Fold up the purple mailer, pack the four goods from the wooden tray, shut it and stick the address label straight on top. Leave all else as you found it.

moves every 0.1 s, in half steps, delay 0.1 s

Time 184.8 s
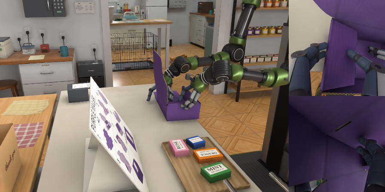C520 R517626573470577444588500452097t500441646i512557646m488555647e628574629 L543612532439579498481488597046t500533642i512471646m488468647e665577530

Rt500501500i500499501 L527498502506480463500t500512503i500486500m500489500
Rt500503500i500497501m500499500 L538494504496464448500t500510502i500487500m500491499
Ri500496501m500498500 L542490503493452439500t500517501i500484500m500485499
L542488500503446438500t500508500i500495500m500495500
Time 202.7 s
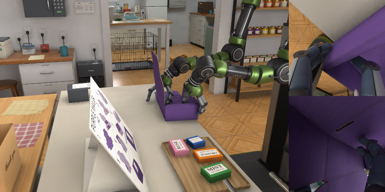C520 R516626572470577444588499452099t500441645i512558645m488556646e628574629 L558623529513599503421509561027t500522643i512479644m488479644e650574528

L506502494t500490497i500507499m500507499
Lt500489497i500507499m500506499
L501498499t500489497i500506499m500507499
L501496499t500489497i500506499m500507499
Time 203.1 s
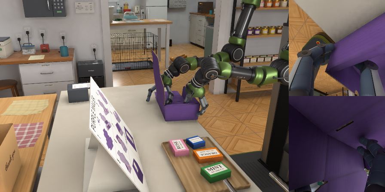C520 R516626572470577444587499452099t500441645i512558645m488556646e628574629 L559623528510599506418505557014t500517642i512487643m488486644e653575528

L501494499t500488497i500507499m500508498
L500492497t500488496i500508498m500509497
L500490497t500487495i500509497m500510496
L499490499t500486494i500510496m500511496
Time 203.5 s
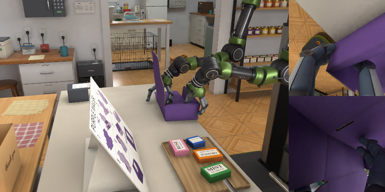C520 R516626572470577444587499452099t500441645i512558645m488556646e628574629 L560623528510599505418505557007t500513642i512490644m488489644e653575528

L499488499t500485494i500511496m500512496
Li500512495m500512495
Lt500486494i500513494m500513495
Lt500485493i500514493m500514494
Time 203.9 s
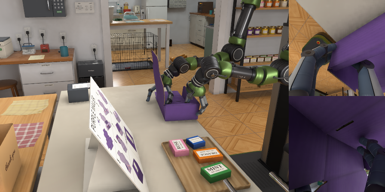C520 R516626572470577444587499452099t500441645i512558645m488556646e628574629 L560622528510599505418505557003t500510642i512491644m488491644e653575528

Lt500484492i500515493
Lt500483491i500516492m500515493
hold
L499502501497498497500t500482491i500518492m500516493
L499512501494498491500
